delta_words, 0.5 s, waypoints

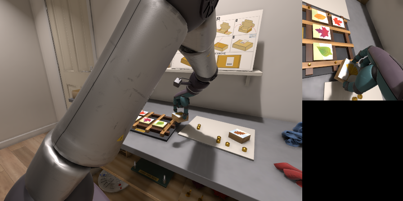R 135 249 590, 0 100 0, -41 -1 91, 33, tips 15 13 124, 15 78 126, 7 44 63, -10 41 57, -22 41 52. Base. Camera 1153, 0 30 96, 100 1 0

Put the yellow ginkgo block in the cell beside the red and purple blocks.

R left 57 up 1 away 42 cw 24 close 15t501519498i502481497m500500500r499501499l500501499 B500500500
